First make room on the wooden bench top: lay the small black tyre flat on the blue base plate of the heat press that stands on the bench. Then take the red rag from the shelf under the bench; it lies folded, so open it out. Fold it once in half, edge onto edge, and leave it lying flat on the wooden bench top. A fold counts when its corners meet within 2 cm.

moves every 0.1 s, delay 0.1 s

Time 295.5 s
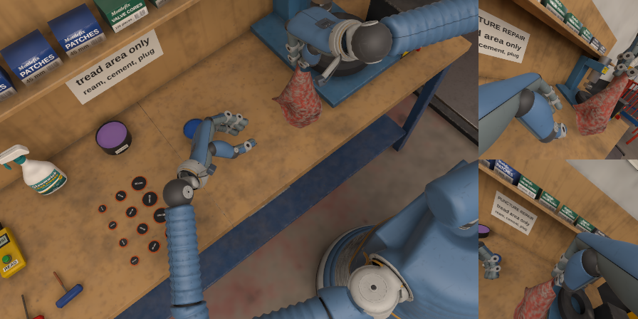C563 R520728438487597521448476582000t522566697i537580700m507580698r478581694e653683427 L478777408577552537539508408044t526460698i537390700m507390699r478389694e455780251

hold
hold
hold
hold
hold
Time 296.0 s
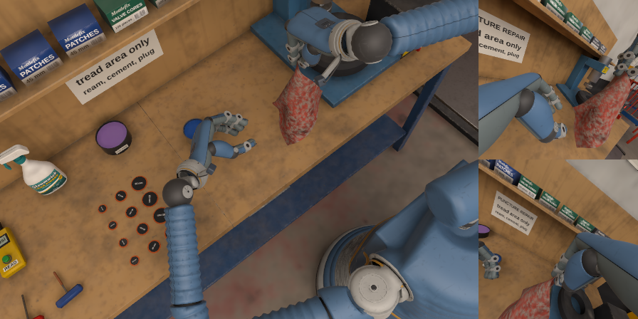C563 R520728437487597521448476582000t522566697i537580700m507580698r478581694e653683427 L478777408576553537539508408044t526460698i537390700m507390699r478389694e455780251

hold
hold
hold
hold
hold
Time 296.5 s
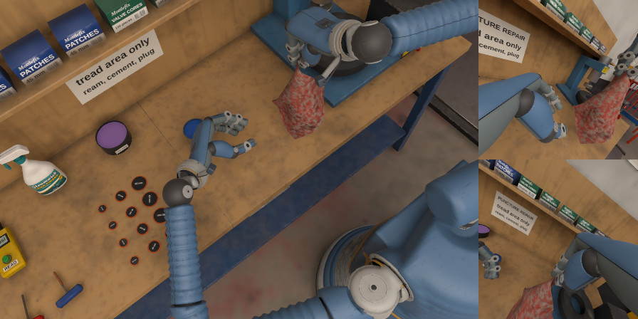C563 R520728437487597521448476582000t522566697i537580700m507580698r478581694e653683427 L478777408576553537539508408044t526460698i537390700m507390699r478389694e455780251

hold
hold
hold
hold
hold
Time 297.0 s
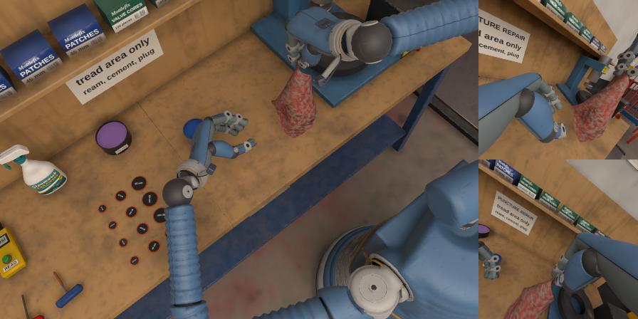C563 R520728437487597521448476582000t522566697i537580700m507580698r478581694e653683427 L478777408576553537539508408044t526460698i537390700m507390699r478389694e455780251

hold
hold
hold
hold
hold
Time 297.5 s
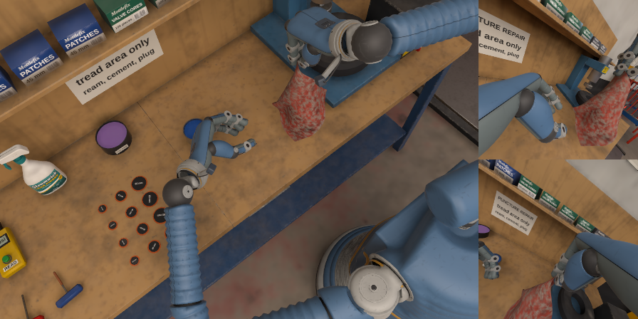C563 R520728437487597521448476582000t522566697i537580700m507580698r478581694e653683427 L478777408576553537539508408044t526460698i537390700m507390699r478389694e455780251

hold
hold
hold
hold
hold
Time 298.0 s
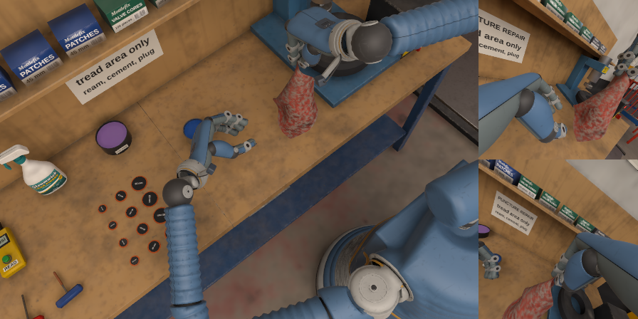C563 R520728438487597521448476582000t522566697i537580700m507580698r478581694e653683427 L478777408576553537539508408044t526460698i537390700m507390699r478389694e455780251

hold
hold
R502498500500499500500 L502499502500502500500
R502498500500497500500 L503499506500504499500
R502499500500493500500 L505500512500508498500
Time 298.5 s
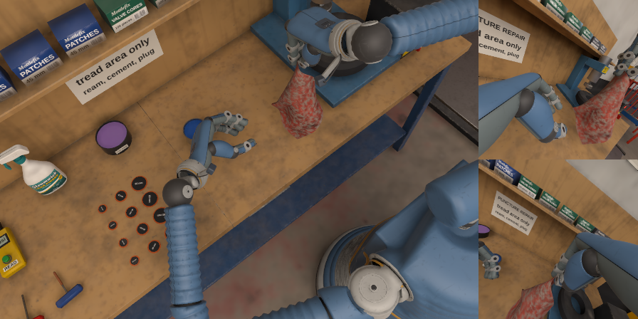C563 R520727437487597521447476581000t522566697i537580700m507580698r478581694e653683427 L478777408577553537538508408044t526460698i537390700m507390699r478389694e454780252

R503499501500489500500 L506501518500511497500e489513540
R503499502500486500500 L508503523499515497500
R503499502500484500500 L509504527499518497500
R502500501499482500500 L510504529499520496500
R502499501499482500500 L510503530499520496500
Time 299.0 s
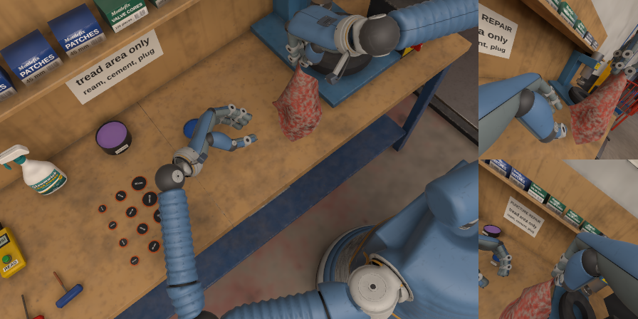C563 R520728438485597519434475571000t521566697i537580700m507580698r478581694e659687435 L481779415584550521521506402045t526460698i537390700m507390699r478389694e450784272

R503499501499482501500 L510503530499520496500
R503499501499482501500 L511503530499520496500
R503499501499482501500 L512503531499520496500
R502499501499481500500 L512504531499520496500e510503587
R502499502499482500500 L512504531499520497500e516501589
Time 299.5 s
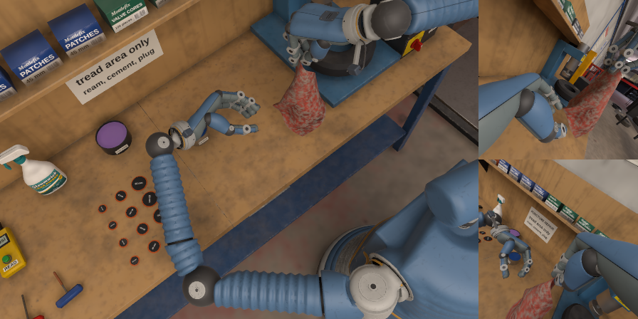C563 R520728438480597514418476552000t521566697i537579699m507580698r478581694e665694446 L484780426590544494492504400045t526461698i537390700m507390699r478389694e450786303

R502499502499482500500 L512504530499519497500e521498590
R502500502499483501500 L512503527499518497500
R502499501499485501500 L512502524499516498500
R502499500499489501500 L510502518499512498500
R502499499500492500500 L508501512499509499500
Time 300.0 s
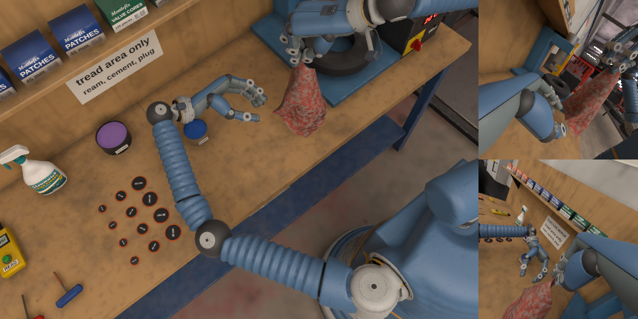C563 R520728439477597509408476531000t521566697i537578699m507580698r478581694e667701454 L488782436587539471466504406045t526461698i537390700m507390699r478389694e459784334

R502499499500496500500 L505499506
hold
R502498500
hold
hold
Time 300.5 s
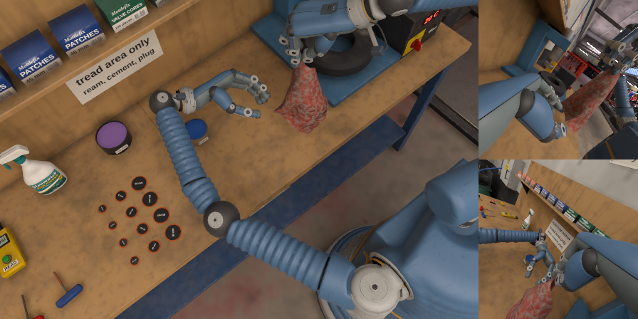C563 R520728439477597508407476526000t521566697i537578699m507580698r478581694e667702455 L489782438586538465461504408045t526461698i537390700m507389699r478389694e462783340

hold
hold
hold
hold
hold
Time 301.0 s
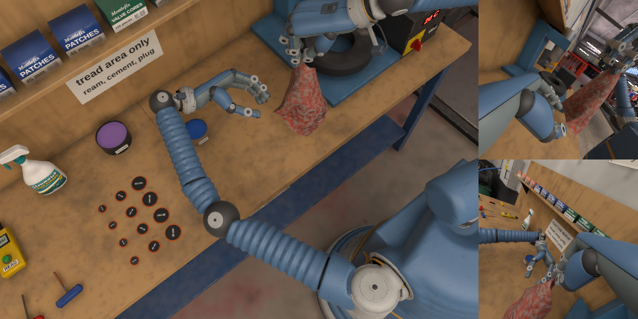C563 R520728439477597507407476527000t521566697i537578699m507580698r478581694e667703455 L489782439586538465461504408045t526461698i537390700m507389699r478389694e462783340

hold
hold
hold
hold
hold
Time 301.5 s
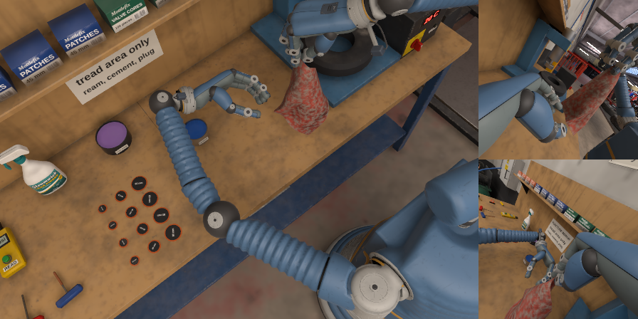C563 R520728439477597507407476527000t521566697i537578699m507580698r478581694e667703455 L489782439586538465461504408045t526461698i537390700m507389699r478389694e462783339

hold
hold
hold
hold
hold
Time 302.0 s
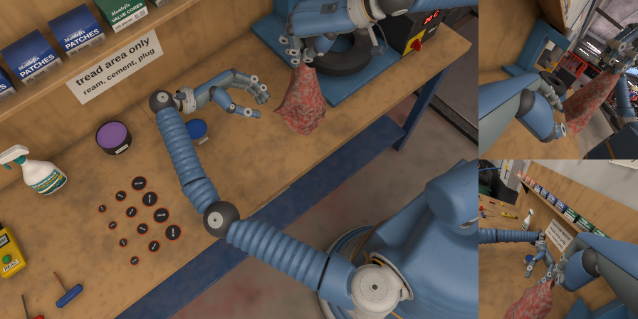C563 R520728439477597507407476527000t521566697i537578699m507580698r478581694e667703455 L489782439586538465461504408045t526461698i537390700m507389699r478389694e462783339

hold
hold
hold
hold
hold
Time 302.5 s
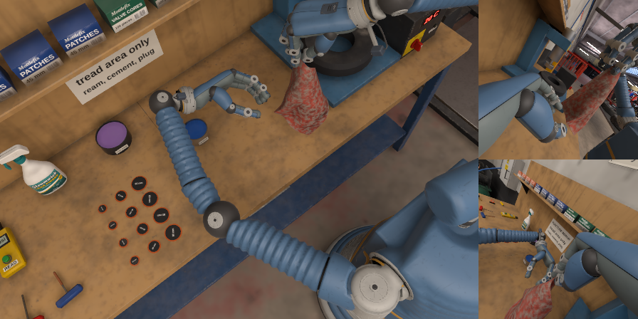C563 R520728439477597507407476527000t521566697i537578699m507580698r478581694e667703455 L489782439586538465461504408045t526461698i537390700m507389699r478389694e462783339

hold
hold
hold
hold
hold
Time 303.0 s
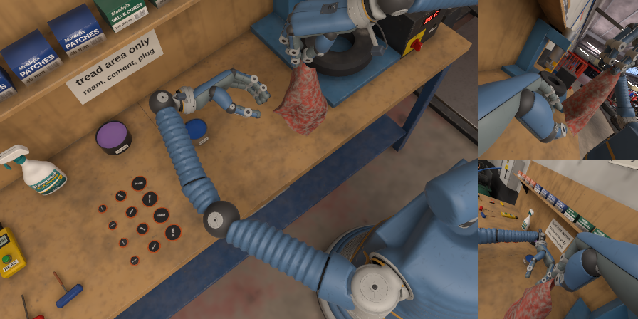C563 R520728439477597507407476527000t521566697i537578699m507580698r478581694e667703455 L489782439586538465461504408045t526461698i537390700m507389699r478389694e462783339

hold
L505499498
L508500497
L514501494
L519503492
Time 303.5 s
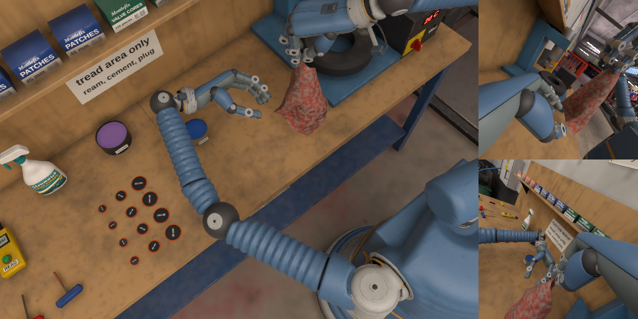C563 R520728439477597507407476527000t521566697i537578699m507580698r478581694e667703455 L490783438585538465461504408045t526461698i537390700m507389699r478389694e462783339

L525504489
L528505489e494517482
L528504489
L526504490
L520503492
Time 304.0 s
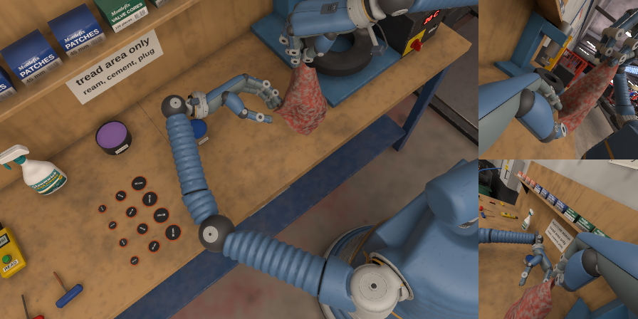C563 R520728439477597507407476527000t521566697i537578699m507580698r478581694e667703455 L500785434585539465461503408045t526461698i537390700m507389699r478389694e458788331

L515501494
hold
hold
hold
Lt500494500i500504500m500504500r500505500
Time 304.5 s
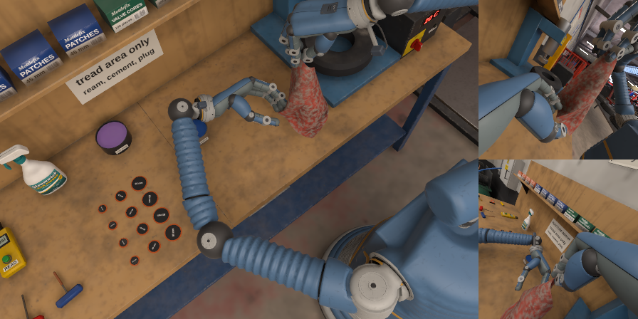C563 R520728439477597507407476527000t521566697i537578699m507580698r478581694e667703455 L504786432586538465461504408045t526461698i537390700m507389699r478389694e457790326

Li500505500m500505500r500506500
Lt500494500r500506500
Lt500495500i500505500m500505500r500506500
Lt500496500i500505500m500505500r500506500
Lt500496500i500505500m500505500r500506500
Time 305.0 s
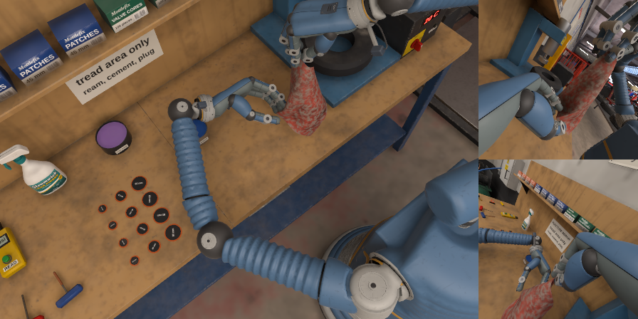C563 R520728439477597507407476527000t521566697i537578699m507580698r478581694e667703455 L504786432586538465461504408029t526452698i537397700m507397699r478398694e457790326

Lt500496500i500505500m500505500r500506500
Lt500496500i500505500m500505500r500506500
Lt500496500i500505500m500505500r500506500
Lt500495500i500505500m500505500r500506499
Lt500495500i500505500m500505500r500506499
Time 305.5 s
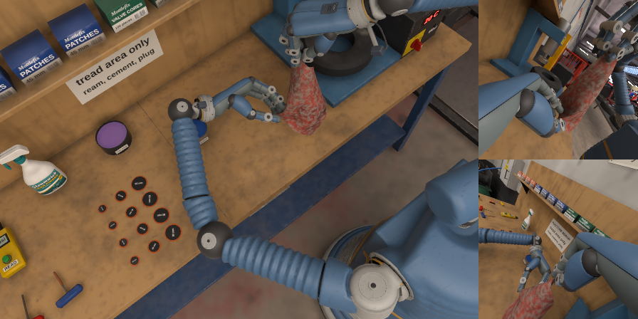C563 R520728439477597507407476527000t521566697i537578699m507580698r478581694e667703455 L504786432586538465461504408015t527446698i537405700m507405699r478408694e457790326

Lt500495500i500505500m500505500r500506500
Lt500495500i500505500m500505500
Lt500495500i500505500m500505500r500505500
Lt500495500i500506500m500505500r500506500
Lt499495500i500506500m500505500
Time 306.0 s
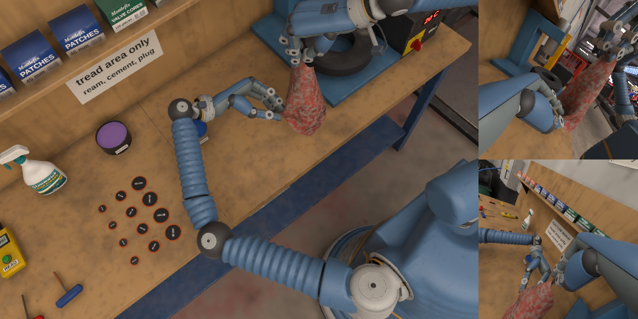C563 R520728439477597507407476527000t521566697i537578699m507580698r478581694e667703455 L504786432586538465461504408000t527439698i537412700m507413700r478416694e457790326

Lt499495500i500506500m500505500
Lt500494499i500507499m500505500
Lt500492499i500505499m500504500r500501500
Lt501487496i499510497m500502499
Lt502478493i498515495m500504498
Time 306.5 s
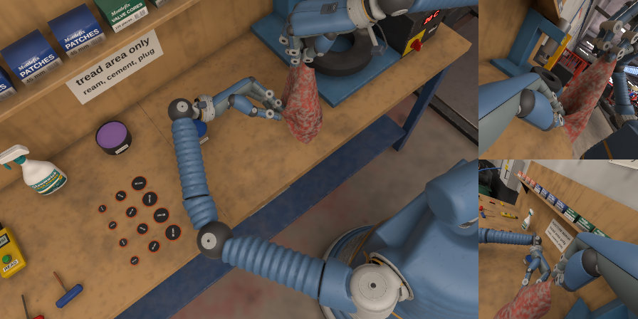C563 R520728439477597507407476527000t521566697i537578699m507580698r478581694e667703455 L504786432586538465461504408000t526437699i538414702m507419700r478419694e457790326

Lt503470489i498520493m501506497
hold
Li499520492
hold
hold
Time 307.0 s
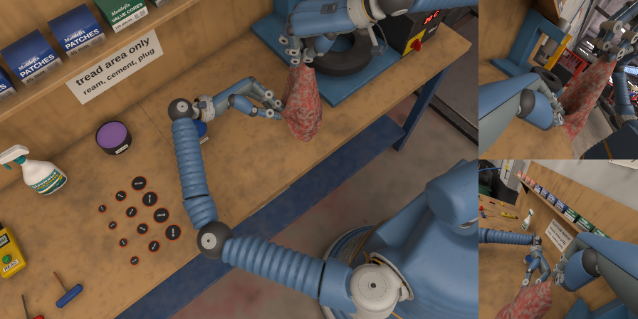C563 R520728439477597507407476527000t521566697i537578699m507580698r478581694e667703455 L504786432586538465461504408000t525435699i537414702m508421698r478419694e457790326

hold
hold
hold
hold
hold
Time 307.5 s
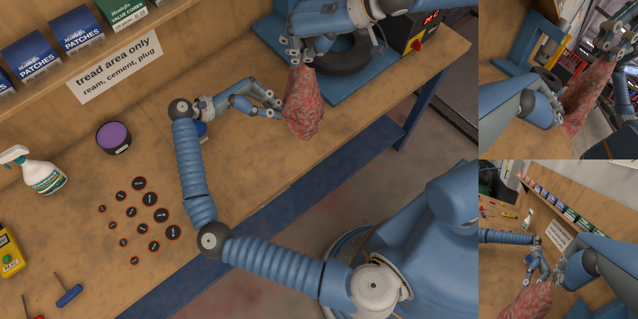C563 R520728439477597507407476527000t521566697i537578699m507580698r478581694e667703455 L504786432586538465461504408000t525434698i538413702m508421699r478419694e457790326

hold
hold
hold
hold
hold
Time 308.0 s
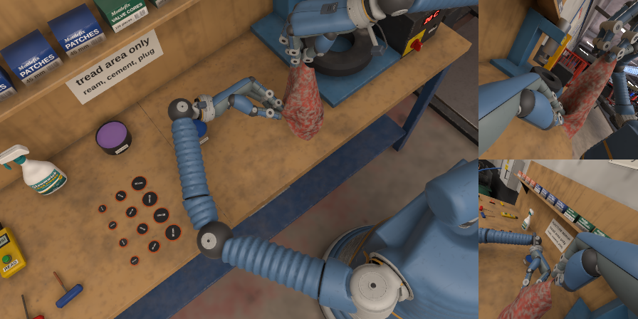C563 R520728439477597507407476527000t521566697i537578699m507580698r478581694e667703455 L504786432586538465461504408000t525434698i538413702m508421699r478419694e457790326

hold
hold
hold
hold
hold
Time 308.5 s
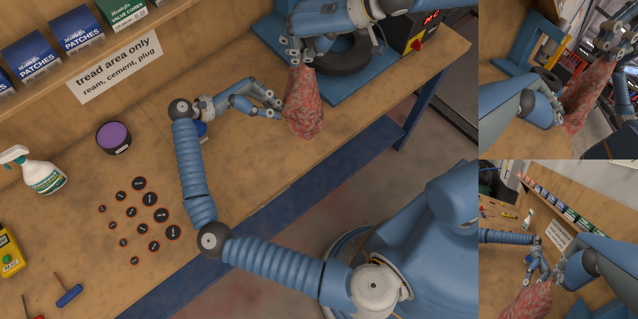C563 R520728439477597507407476527000t521566697i537578699m507580698r478581694e667703455 L504786432586538465461504408000t525434698i538413702m508421699r478419694e457790326

hold
hold
hold
hold
hold
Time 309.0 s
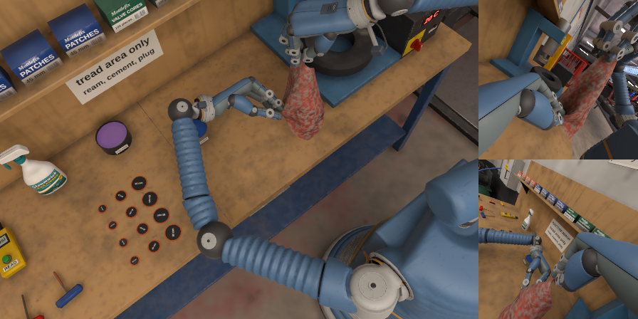C563 R520728439477597507407476527000t521566697i537578699m507580698r478581694e667703455 L504786432586538465461504408000t525434698i538413702m508421699r478419694e457790326

hold
hold
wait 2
R503499500 L501496498501499502500
R504501500500501501500 L501494496501497503500
R506503499500502502500 L499489492502493506500
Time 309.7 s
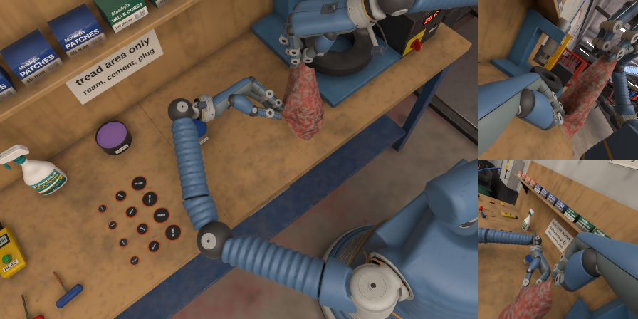C563 R520729439477597508407476527000t521566697i537578699m507580698r478581694e667703455 L504786432585540466462504408000t525434698i538413702m508421699r478419694e456790325

R508504498500504503500 L498484488504490509500
R510506498501505504500 L497479484505487512500
R512508498501506504500 L496476481506485514500e488486451
R513509499501507505500e513502502 L496474480507483515500e488483447
R514509499501507505500e506503502 L496474479507482515500e491482446
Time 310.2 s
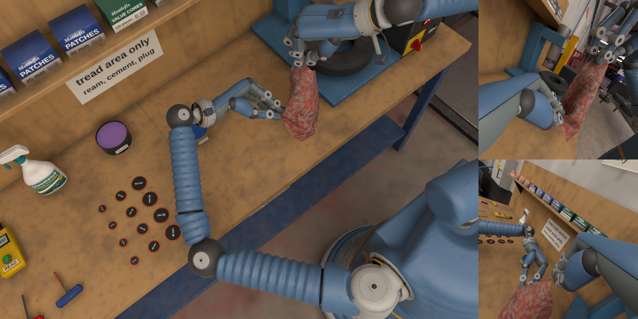C563 R522731439473596510410471532000t521565697i537578699m507580698r478581694e672702455 L502780428583552481475505403000t525434698i538413702m508421699r478419694e452785312

R513511499501507504500e511504500 L496474479507482515500
R513510500501507504500 L496474479507483515500
R513509500501507504500 L496473480507483515500
R513509499501507504500 L497474480507483515500
R513510499501508504500 L498474480507483515500
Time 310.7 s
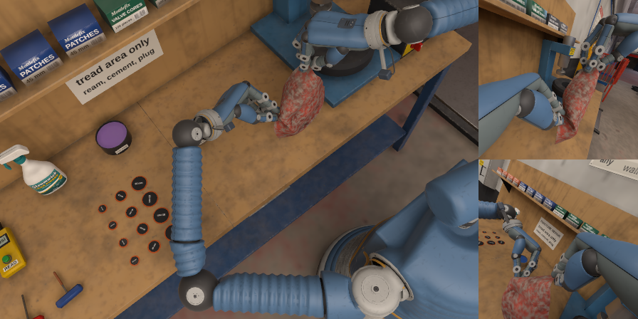C563 R527736438467593514416464541000t521565697i537578699m507580698r478581694e679702455 L499772422571570507498511401000t525434698i538413702m508421699r478420694e449776289

R513510499500508504500 L498474480507483515500
R513510499501508504500 L499475480507483515500
R513510499501507504500 L499476480507483515500
R512510499501507504500 L499476481507484516500e506487471
R512510499501507504500 L499476481506484516500e505490476
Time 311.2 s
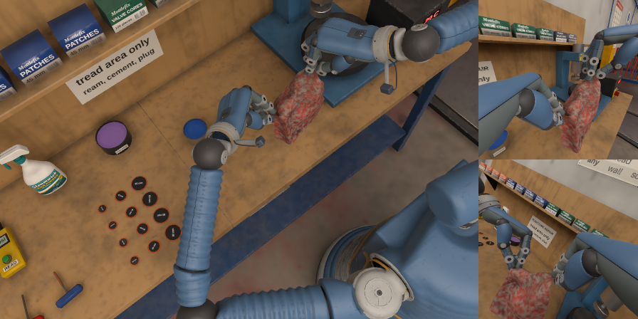C563 R532740438462591520424458549000t521565697i537579699m507580698r478581694e684700453 L496762414547582532521525405000t525434698i538413702m508421699r478420694e451767268

R512510499501508504500 L500476482506484516500e505490480
R513511499501508504500 L500476482506484515500
R513511499501507504500 L500477482506484515500
R513509499501507504500 L500477483506484515500
R511508499500506504500 L500479484506485514500
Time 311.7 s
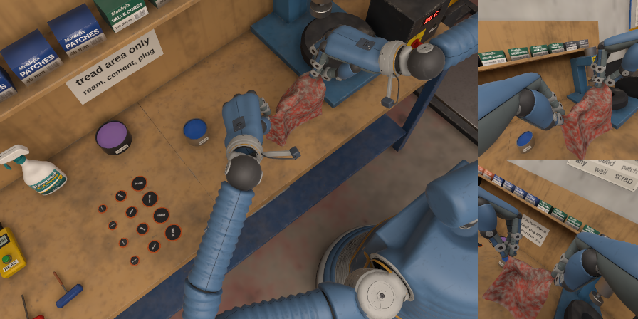C563 R535745438459588525432453556000t521565697i537579699m507580698r478581694e686699452 L494754408522585547535538414000t525434698i538413702m508421699r478420694e453763261

R510507499500506503500 L501482486505487512500
R507506499500504502500 L501486490503491509500
R505504499500503501500 L501490493502494507500
R504502500
R503500500500501500500
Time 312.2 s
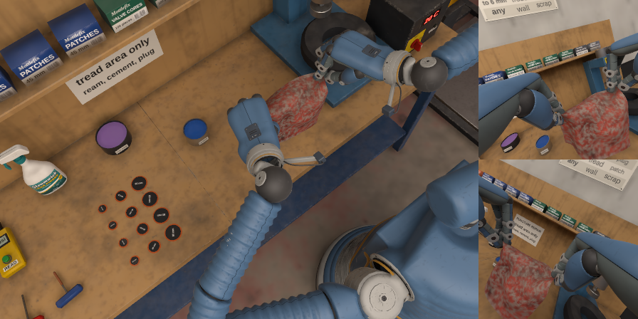C563 R538748438457586528438449560000t521565697i537579699m507580698r478581694e687698451 L492748404501583555542550424000t525434698i538413702m508421699r478420694e454758258

hold
L502498500
hold
hold
hold
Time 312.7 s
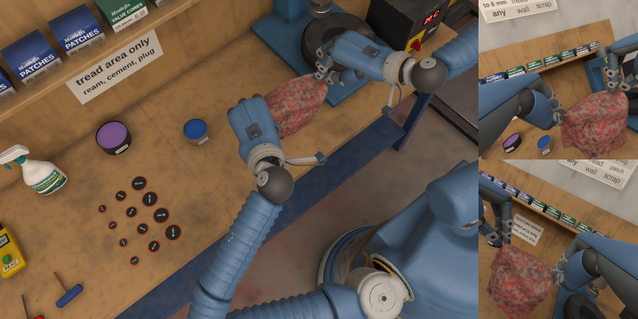C563 R538748438457586528438450560000t521565697i537579699m507580698r478581694e687698450 L492748404500584555542550424000t525434698i538413702m508421699r478420694e454758258

hold
hold
hold
hold
hold
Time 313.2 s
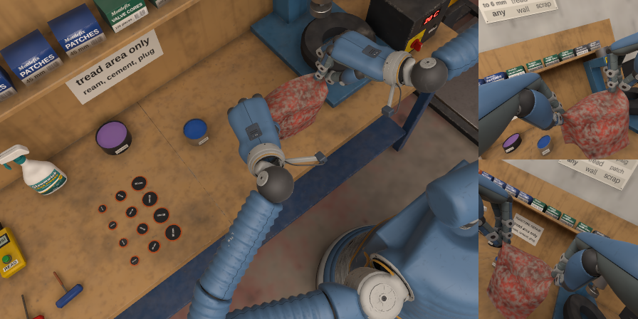C563 R538748438457586528438450560000t521565697i537579699m507580698r478581694e687698450 L492748404501584555542550424000t525434698i538413702m508421699r478420694e454758258

hold
hold
hold
R502499500500501501500
hold
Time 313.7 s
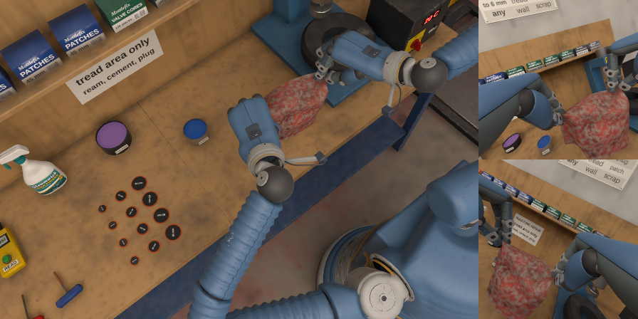C563 R538748438457586528438450560000t521565697i537579699m507580698r478581694e687698450 L492748404501584555542550424000t525434698i538413702m508421699r478420694e454758258

hold
R501498500500500500500
hold
hold
R502499499
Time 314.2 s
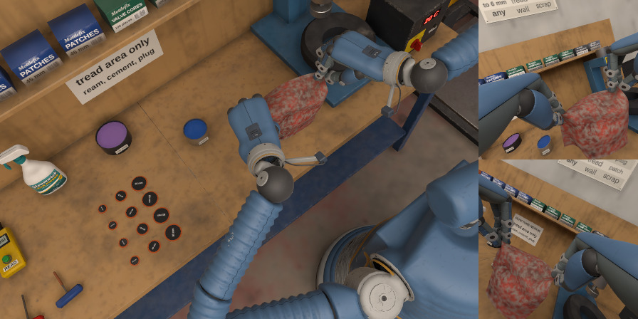C563 R538748438457586528438449560000t521565697i537579699m507580698r478581694e686698450 L492748404501584555542550424000t525434698i538413702m508421699r478420694e454758258

hold
hold
R502498500
hold
hold
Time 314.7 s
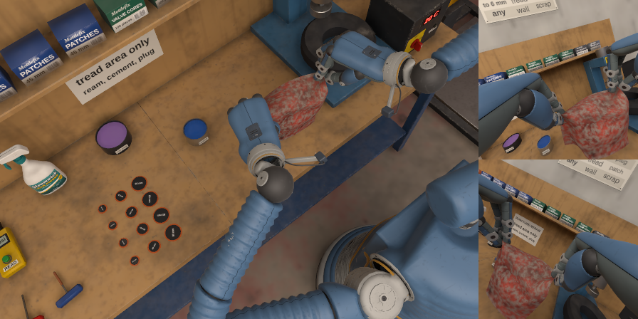C563 R538748438457586528438449560000t521565697i537579699m507580698r478581694e686698450 L492748404501584555542550424000t525434698i538413702m508421699r478420694e454758258

hold
L502499500500499500500
R500497502499502500500 L501500500500499499500
R497496505498504500500 L501501501500497498500
R492493510496508500500 L499503502500496495500
R487491514494512500500 L498506504501493493500
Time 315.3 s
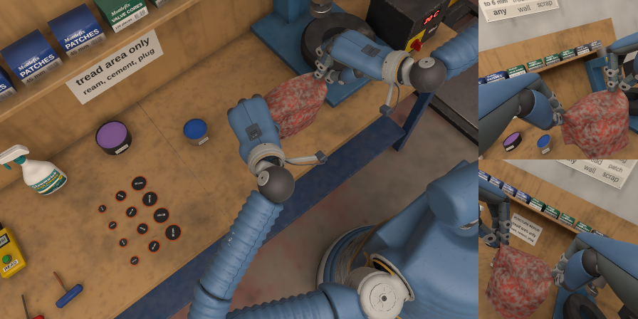C563 R538747439458586528440450562000t521565697i537579699m507580698r478581694e686698450 L492748404501584555544549425000t525434698i538413702m508421699r478420694e454758258

R483488519492516500500 L497509506501491490500
R480486522491519500500 L497513507502489488500
R479484523490520500500 L499515508502489487500
R480484523490521500500 L502517509502488487500
R481483522490521500500 L505519510502488487500e495504518
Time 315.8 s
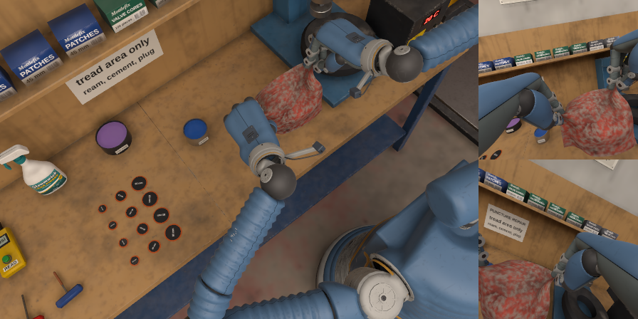C563 R529742448466591525458462582000t521565697i537579699m507580698r478581694e671692444 L491754407507582557562541434000t525434698i538413702m508421699r478420694e454758261

R483484520490522500500 L509521511502488487500
R484484519490522500500e453496484 L511522513502488487500
R485484517490522500500 L512523514501488487500
R486484515491521500500 L515523516501488487500
R487484514491521500500 L517523519501488487500
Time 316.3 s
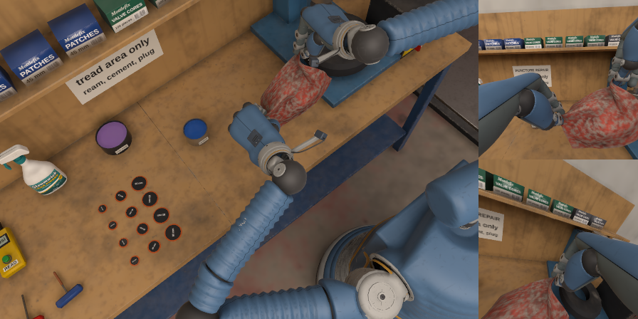C563 R523737455473594520483475595000t521565697i537579699m507580698r478581694e657690439 L494763412512579561578530446000t525434698i538413702m508421699r478420694e452759268

R489484512491521500500 L519523522501488487500
R490483511491520501500 L521523525501488487500
R491483509492518501500 L523522530501487486500e497500557
R491483508493516501500 L524522535502487485500
R493482506495513500500 L524521541502486484500
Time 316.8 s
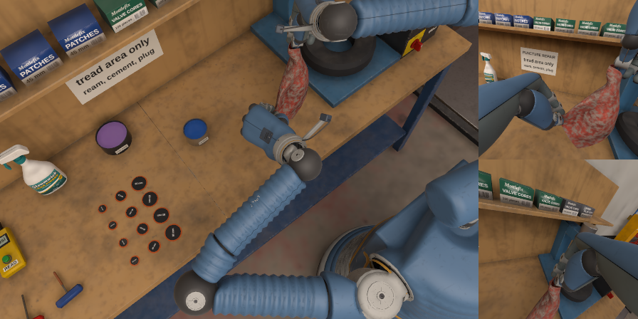C563 R518731460478597513510489599000t521565697i537579699m507580698r478581694e640690431 L501772422516574565591515461000t525434698i538413702m508421699r478420694e451757286

R494482505496510500500 L522518545502485484500
R496483502498507500500 L519514544502486485500e509503565
R497484501 L516511541501488487500
R498488500500502501500 L511507532501491490500
R499490500 L507504523501494493500
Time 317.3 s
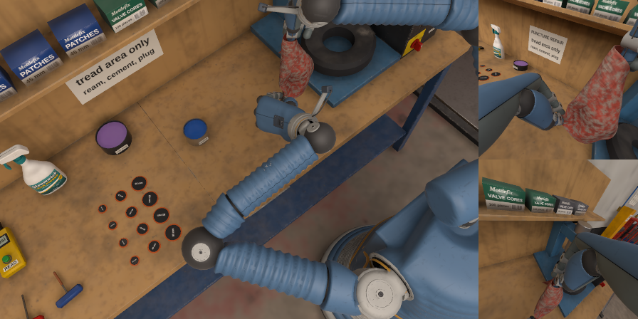C563 R516725461480598510522495597000t521565697i537579699m507580698r478581694e629691424 L509779440518569570598495480000t525434698i538413702m508421699r478420694e454756312

L505501512501497496500
L503499505
hold
hold
hold
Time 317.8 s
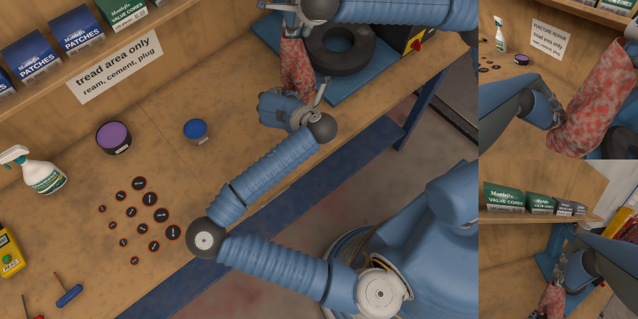C563 R515723461480597510523495597000t521565698i537579699m507579698r478581694e628691423 L510780444519568571598490484000t525434698i538413702m508421699r478420694e456757320

hold
hold
hold
L501498500
hold
